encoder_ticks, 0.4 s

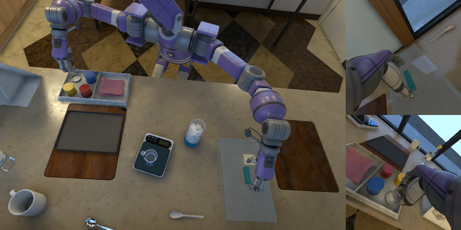R joints 135 101 -73 116 99 -76 2, 420 -412 956, 0 0 -100, 96 26 0, 39, tips 15 20 124, 24 73 125, 6 74 125, -10 42 56. L joints 139 56 -87 46 82 -68 5, 662 526 950, 0 0 -100, -97 -26 0, 88, tips 15 5 124, 24 -98 126, 7 -98 125, -10 -40 66. Torso joints 262. Base. Camera 944 216 1697, -50 -7 -86, -29 95 9
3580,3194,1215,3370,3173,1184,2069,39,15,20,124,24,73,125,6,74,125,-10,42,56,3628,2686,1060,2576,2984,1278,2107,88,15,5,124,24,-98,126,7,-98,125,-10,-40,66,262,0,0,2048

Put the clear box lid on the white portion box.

3527,3230,1150,3391,3164,1297,2046,24,16,36,121,23,64,124,6,66,123,-10,42,56,3584,2713,1064,2624,2979,1315,2134,72,16,-7,125,24,-92,126,6,-90,125,-10,-41,65,262,0,0,2048
